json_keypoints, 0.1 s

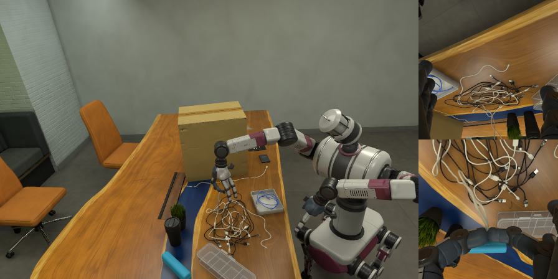R 715 -364 1021, 16 5 -99, -18 98 3, 0, tips 0 -9 129, 23 77 145, 0 6 132, -23 77 145. L 530 1 963, 10 -40 -91, 97 26 0, 126, tips 0 76 145, 23 -74 147, 0 -74 147, -23 -74 147. Camera 1423 537 1915, -53 -71 -46, -77 63 -8
{"right": {"points": [695.8, -370.7, 1139.1, 716.4, -374.0, 1020.5, 712.9, -354.3, 1021.0], "thumb": [0.0, -9.3, 129.3], "index": [23.0, 77.5, 145.0], "middle": [0.0, 5.9, 131.6], "ring": [-23.0, 77.4, 145.0]}, "left": {"points": [517.8, 48.4, 1072.7, 601.0, 19.6, 963.3, 459.7, -17.8, 963.2], "thumb": [0.0, 75.7, 144.9], "index": [23.0, -74.1, 146.5], "middle": [0.0, -74.1, 146.5], "ring": [-23.0, -74.1, 146.5]}}

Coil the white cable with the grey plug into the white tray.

{"right": {"points": [669.7, -347.2, 1114.2, 687.6, -350.2, 995.1, 682.2, -330.9, 995.5], "thumb": [0.0, -0.9, 124.1], "index": [23.0, 77.6, 145.0], "middle": [0.0, -8.2, 122.4], "ring": [-23.0, 78.2, 144.8]}, "left": {"points": [517.1, 48.7, 1072.7, 600.4, 19.8, 963.3, 459.2, -17.5, 963.2]}}
